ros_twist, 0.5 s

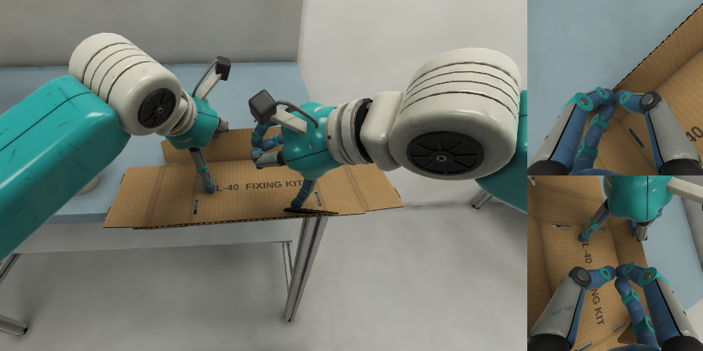R 417 1 109, 53 63 -57, 77 -64 0, 4, tips 0 -8 123, 9 0 124, 0 9 123, -96 0 108. L 513 98 65, 67 -12 -73, -2 -99 14, 4, tips 0 9 123, 9 0 124, 0 -9 123, -100 0 105. Base. Head 0 46. Camera 155 0 325, 70 0 -72, 0 -100 0

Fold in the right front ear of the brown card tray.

right_twist: {linear: {x: 0.134, y: -0.031, z: 0.029}, angular: {x: 0.00, y: 0.00, z: 0.00}}
right_gripper: {position: 0.004}
right_thumb: {thumb_x: 0.000, thumb_y: 0.000, thumb_z: 0.000}
right_index: {index_x: 0.000, index_y: 0.000, index_z: 0.000}
right_middle: {middle_x: 0.000, middle_y: 0.000, middle_z: 0.000}
right_ring: {ring_x: -0.001, ring_y: 0.000, ring_z: -0.002}
left_twist: {linear: {x: 0.000, y: 0.000, z: 0.000}, angular: {x: 0.00, y: 0.00, z: 0.00}}
left_gripper: {position: 0.004}
left_thumb: {thumb_x: 0.000, thumb_y: 0.000, thumb_z: 0.000}
left_index: {index_x: 0.000, index_y: 0.000, index_z: 0.000}
left_middle: {middle_x: 0.000, middle_y: 0.000, middle_z: 0.000}
left_ring: {ring_x: 0.000, ring_y: 0.000, ring_z: 0.000}
cmd_vel: {linear: {x: 0.000, y: 0.000}, angular: {z: 0.000}}
head: {pan: 0.00, tilt: 0.00}
